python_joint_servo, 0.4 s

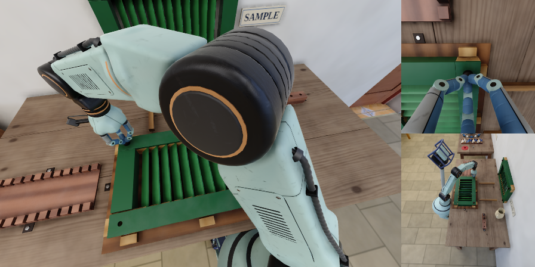R joints -49 26 78 -9 69 81, 365 406 77, 0 0 -100, 86 -50 0, 0, tips 0 -7 147, 7 3 147, -6 3 148. Torso joints 194. Base. Head -11 56. Camera 46 195 518, 55 -11 -83, -19 -98 0
arm.servo_j([-0.847, 0.452, 1.365, -0.149, 1.204, 1.418])
arm.gripper.move(0.000)
arm.move_thumb(0.000, -0.007, 0.147)
arm.move_index(0.007, 0.003, 0.147)
arm.move_middle(-0.006, 0.003, 0.148)
torso.move(0.194)
base.move(0.000, 0.000, 0.000)
head.move(-0.195, 0.981)

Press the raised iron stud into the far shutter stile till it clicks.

arm.servo_j([-0.843, 0.482, 1.383, -0.150, 1.161, 1.420])
arm.gripper.move(0.001)
arm.move_thumb(0.000, 0.000, 0.144)
arm.move_index(-0.002, -0.001, 0.143)
arm.move_middle(0.005, -0.002, 0.142)
